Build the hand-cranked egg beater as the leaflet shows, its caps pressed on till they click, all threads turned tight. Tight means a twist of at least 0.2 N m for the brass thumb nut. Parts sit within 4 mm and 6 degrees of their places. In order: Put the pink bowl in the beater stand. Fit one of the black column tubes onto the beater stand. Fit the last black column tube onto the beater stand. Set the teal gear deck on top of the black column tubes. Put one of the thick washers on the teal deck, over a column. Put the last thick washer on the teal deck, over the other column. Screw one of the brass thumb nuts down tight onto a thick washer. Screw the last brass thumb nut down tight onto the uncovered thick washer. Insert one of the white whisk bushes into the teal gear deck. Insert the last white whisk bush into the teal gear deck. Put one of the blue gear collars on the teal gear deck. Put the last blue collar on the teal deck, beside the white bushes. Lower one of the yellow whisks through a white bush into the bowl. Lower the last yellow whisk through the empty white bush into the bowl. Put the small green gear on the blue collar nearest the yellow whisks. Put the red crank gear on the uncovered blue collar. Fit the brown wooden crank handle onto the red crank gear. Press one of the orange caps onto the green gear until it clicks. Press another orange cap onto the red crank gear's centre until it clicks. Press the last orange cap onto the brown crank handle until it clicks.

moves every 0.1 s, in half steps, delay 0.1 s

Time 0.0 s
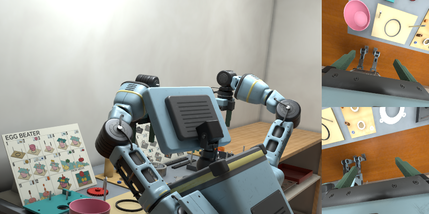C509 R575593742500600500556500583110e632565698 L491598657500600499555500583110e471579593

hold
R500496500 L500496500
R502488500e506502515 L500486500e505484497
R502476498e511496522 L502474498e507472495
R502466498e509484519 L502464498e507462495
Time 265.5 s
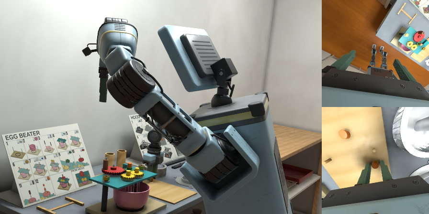C509 R505673787500600499558500581028e572585768 L464552609500600500526500597110e483531543

R500502500
hold
R500500500500500500472
R500500500
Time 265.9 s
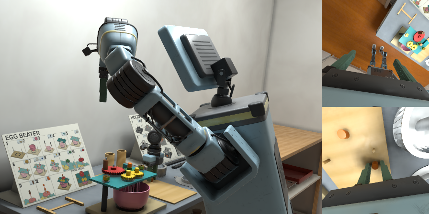C509 R506674787500600499558500581022e572585768 L464552609500600500526500597110e483531543

hold
hold
hold
hold
R497476494500498500500
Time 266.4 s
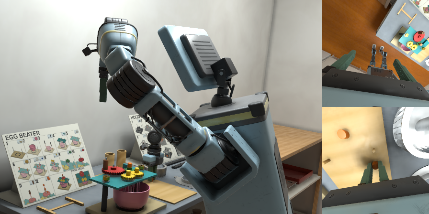C509 R506673787501600499558500582017e572585768 L464552609500600500526500597110e483531543

R494450485500496500500
R486436468500490500500
R477434450500486500500
R469436435500482500500
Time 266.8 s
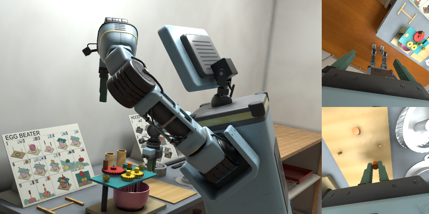C509 R502661780500600500552500585017e574582768 L464552609500600500526500597110e483531543

R466440427500478498500
R462444422498476498500
R461448420498476500500e464478495
R461450418500476500500e461474492
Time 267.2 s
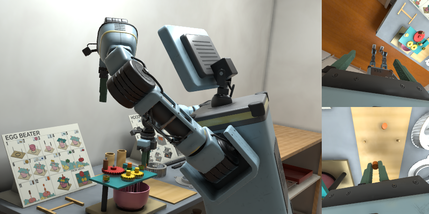C509 R493647761500600500534500594017e569579768 L464552609500600500526500597110e483531543

R461452416500476500500e457480492
R462458414498474500500e451480489
R461460416498474498500
R457454415500474500500
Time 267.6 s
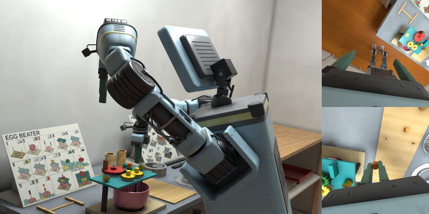C509 R485638745501600500517500598017e558574765 L464552609500600500526500597110e483531543

R460464412500474500500
R458466411500474500500
R458468411500474500500e434476467
R458470411498472500500e431474460
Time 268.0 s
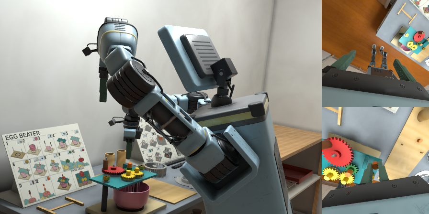C509 R474629723501600500494500600017e543570759 L464552609500600500526500597110e483531543

R458474411498472500500e435480459
R461484416500476500500e437488457
R464492426500480502500e443494458
R477508450500484502500e462500470
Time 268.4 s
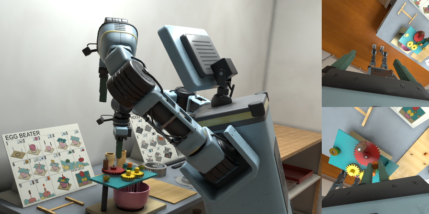C509 R466627706501600500477500597017e529566750 L464552609500600500526500597110e483531543

R489518474500492500500
R495518491
R498510498
hold
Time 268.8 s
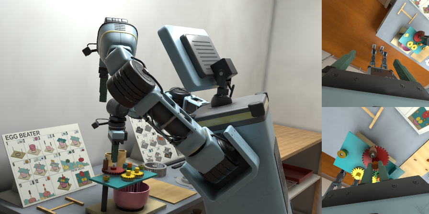C509 R465630704501600500475500597017e526567748 L464552609500600500526500597110e483531543

hold
hold
R500504502
R500508502
R500508500
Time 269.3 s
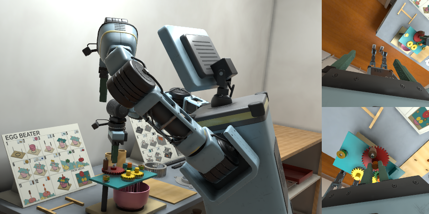C509 R465631704501600500475500597017e526568748 L464552609500600500526500597110e483531543

R500508500
R500510500
R500510500
R500510500
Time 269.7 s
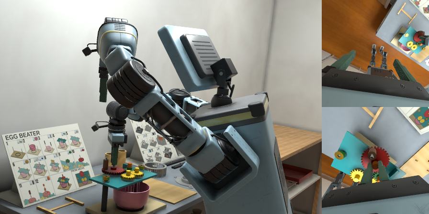C509 R465633704501600500475500597017e526569748 L464552609500600500526500597110e483531543

R500510500
R500510500
R500510500
R500512500
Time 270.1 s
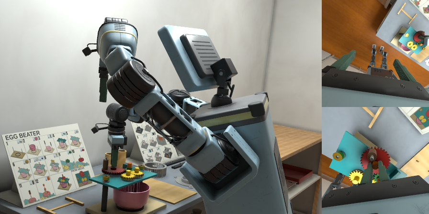C509 R465634704501600500475500597017e526570748 L464552609500600500526500597110e483531543

R500514500
R500514500
hold
hold
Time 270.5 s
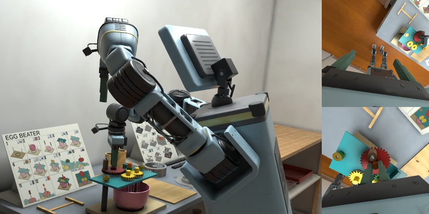C509 R465634704501600500475500597017e526570748 L464552609500600500526500597110e483531543

R500506500
R500498500
hold
R500498500
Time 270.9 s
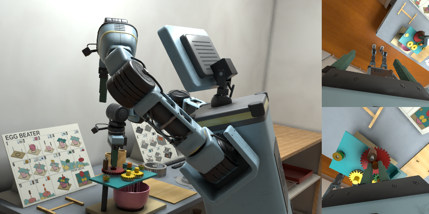C509 R465634704501600500475500597017e526570748 L464552609500600500526500597110e483531543

hold
hold
R500498500500500500510
R500498500500500500508
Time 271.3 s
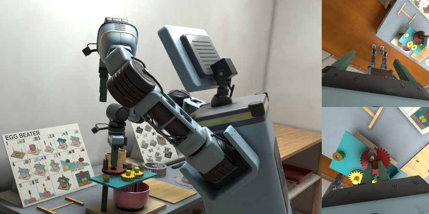C509 R465634704501600500475500597024e526570748 L464552609500600500526500597110e483531543

hold
hold
R500496500
R500474500
R501452506500502500503
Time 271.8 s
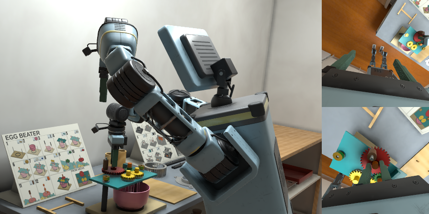C509 R465633704501600500475500597025e526569748 L464552609500600500526500597110e483531543

R505460537500510502500
R510484570497520504500e548492535
R515510593497526504500
R516526601499530504500
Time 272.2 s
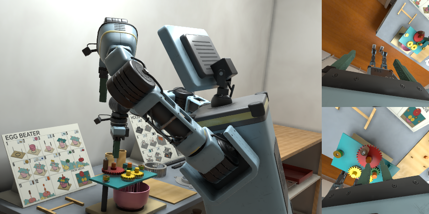C509 R467627718499600499488501599028e535567754 L464552609500600500526500597110e483531543

R518538603501530504500
R516538603501530506500
R516540601499530506500e551518527
R516542601501528504500e544514520
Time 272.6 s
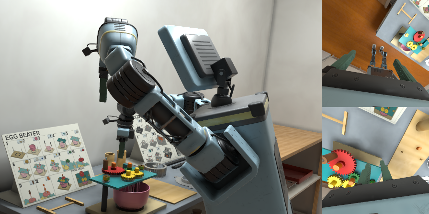C509 R470634737495600500508501600028e547573762 L464552609500600500526500597110e483531543

R514544601501528504500
R514546599501530504500
R516550599501530504500
R516548599503528505500
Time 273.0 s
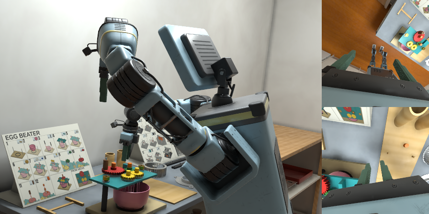C509 R474644760492600502530501595028e555578765 L464552609500600500526500597110e483530543

R517550597503528505500e517516506
R515550595503528505500e510514503
R512548589503524505500e502518500
R512546574501520504500e498520500
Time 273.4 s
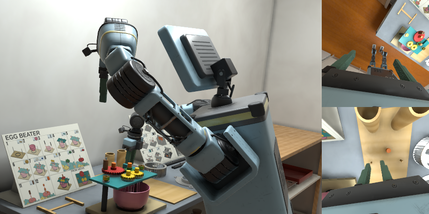C509 R478657783490599506552500586028e557582765 L464552609500600500526500597110e483531543

R509544550502514502500e494518497
R504536527502508502500
R499518510
R500512500
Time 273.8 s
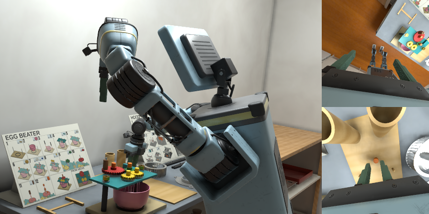C509 R480664791489599507558501582028e556585765 L464552609500600500526500597110e483531543

hold
hold
hold
R500516500
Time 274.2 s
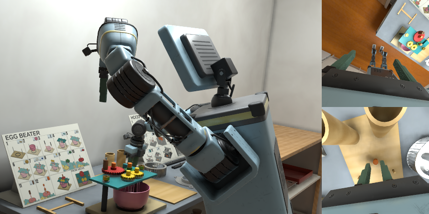C509 R480665790488599508558500582028e555585765 L464552609500600500526500597110e483531543

R498534498
R498538498
R500530500
R500520500
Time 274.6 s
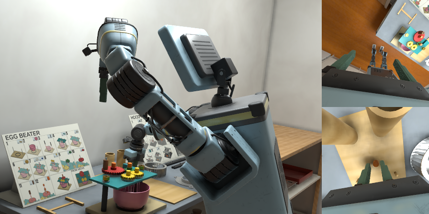C509 R480671790489599508558500582028e554588764 L464552609500600500526500597110e483531543

R500510500
R500506500
hold
R500500500
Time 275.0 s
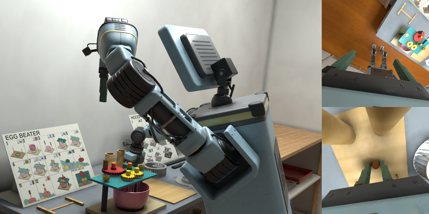C509 R479674790488599508558500582028e553589764 L464552609500600500526500597110e483531543

R500498500500500500472
hold
hold
hold
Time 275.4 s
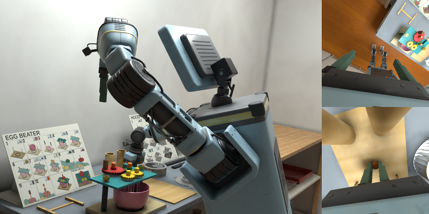C509 R479673790488599508558500582017e553589764 L464552609500600500526500597110e483531543

hold
hold
R497480490500498500500
R495458475500494500500
R490446454500488500500
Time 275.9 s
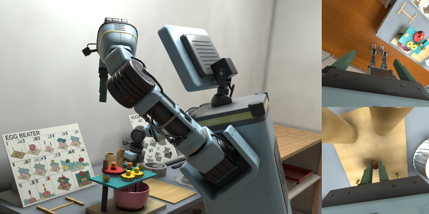C509 R479669788488599507556500583017e555587765 L464552609500600500526500597110e483531543

R485444437500482498500e506470503
R480442427500478498500e502470500
R479442420500478500500e498474500
R479446416498476500500e494474497
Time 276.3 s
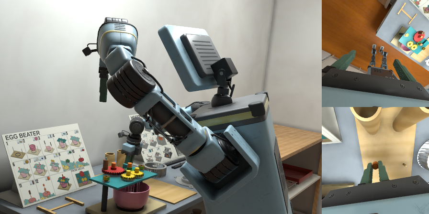C509 R474655770487599506541500591017e556581765 L464552609500600500526500597110e483530543

R480448414498476500500e486480496
R480446414500476500500e483480494
R480448414500476498500
R478446414500476500500
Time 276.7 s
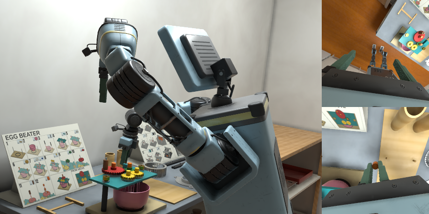C509 R469643751487599503523500597017e552576764 L464552609500600500526500597110e483530543

R480454414498476500500
R478450414498476500500
R478452412500474500500e459472478
R478454410500474500500
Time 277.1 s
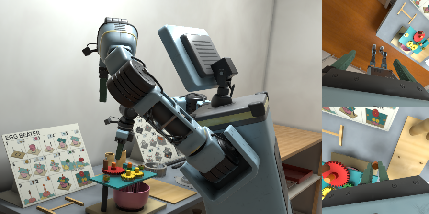C509 R465633734486599501506500600017e544572760 L464552609500600500526500597110e483531543

R478454410500476500500
R478456410500476500500
R480458412500474500500e452476465
R479464416498476500500e455476463
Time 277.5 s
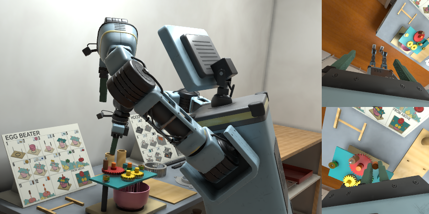C509 R459623712486599498484500599017e534567753 L464552609500600500526500597110e483531543

R482472425498478500500e460482466
R487490448500484500500
R492508471500492500500
R497512490
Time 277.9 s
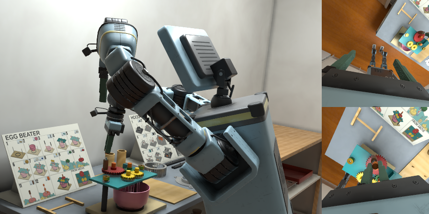C509 R456621702487599497475500597017e527565748 L464552609500600500526500597110e483531543

R500508498
hold
hold
hold
R500502500
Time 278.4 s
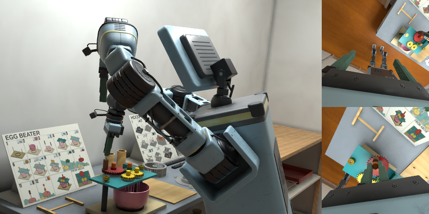C509 R457622702487599496475500597017e527565748 L464552609500600500526500597110e483531543

R500506500
R500510500
R500510500
R500508500
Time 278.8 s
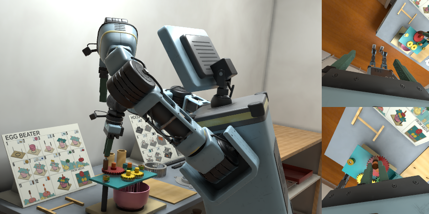C509 R456624702487599496475500597017e527566748 L464552609500600500526500597110e483531543

R500508500
R500510500
R500510500
R500510500
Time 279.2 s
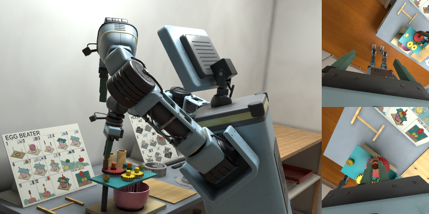C509 R456626702487599496475500597017e526567748 L464552609500600500526500597110e483531543

R500510500
R500510500
R502514500
R502514502
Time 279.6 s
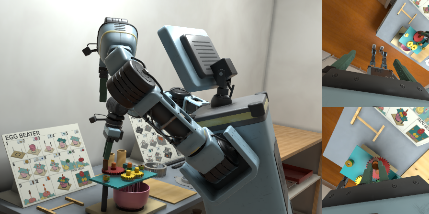C509 R456627702486599496475500597017e526568748 L464552609500600500526500597110e483531543

hold
hold
hold
R504502501
R504494501
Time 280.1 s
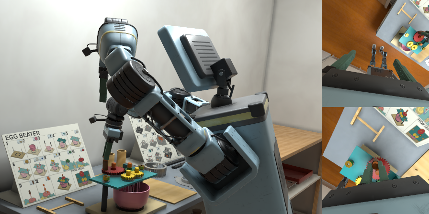C509 R456627702486599496475500597017e526568748 L464553609500600500526500597110e483531543

R504494501
hold
R500498500
hold
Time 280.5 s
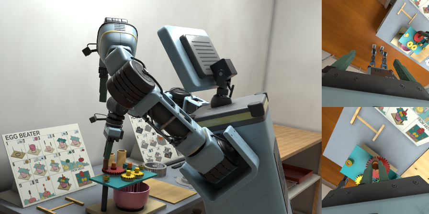C509 R457626702487599496475500597017e527567748 L464552609500600500526500597110e483531543

R500498500500500500510
R500498500500500500508
hold
hold
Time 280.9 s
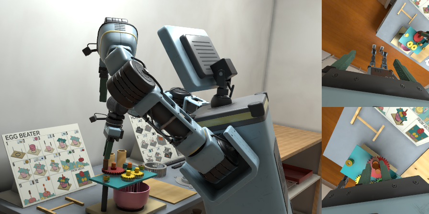C509 R457626702487599496475500597025e526567748 L464552609500600500526500597110e483531543

R500498500
R500474500
R500446500500500500525e503470494
R500422500
R500412500
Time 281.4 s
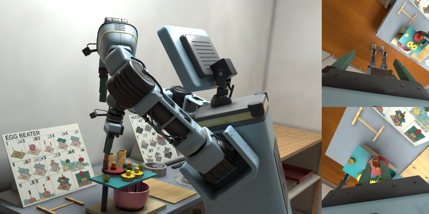C509 R456615702487599496475500597039e527562747 L464552609500600500526500597110e483531543

R500424500
R500440500
R500464500
R498484500
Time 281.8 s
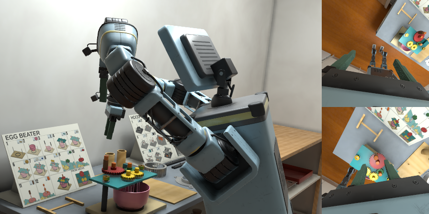C509 R457602702487599496475500597050e528557746 L464552609500600500526500597110e483531543

R498496500
R500498500
hold
R500500500
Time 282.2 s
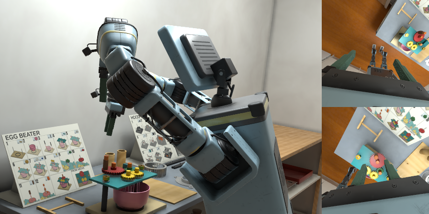C509 R456601702487599496475500597050e527557746 L464552609500600500526500597110e483531543

hold
hold
hold
hold
